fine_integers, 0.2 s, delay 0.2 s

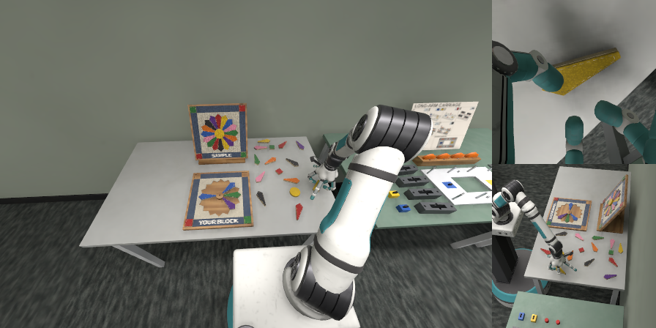R 509 -252 43, 0 0 -100, -38 -93 0, 40, tips 0 -28 133, 113 -37 129, 16 23 133, -16 23 133, -112 -36 130. Base. Camera 21 181 798, 66 -4 -75, -5 -100 0
50862,-25224,4342,-30804,6023,17,4011,0,-2830,13259,11268,-3680,12907,1620,2268,13295,-1620,2283,13306,-11190,-3616,13016,0,0,0

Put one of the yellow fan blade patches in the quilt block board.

50899,-25204,3599,-30867,6056,-35,4001,0,-2824,13259,11225,-3626,12944,1639,2286,13310,-1622,2295,13300,-11275,-3711,12930,14,-3,3
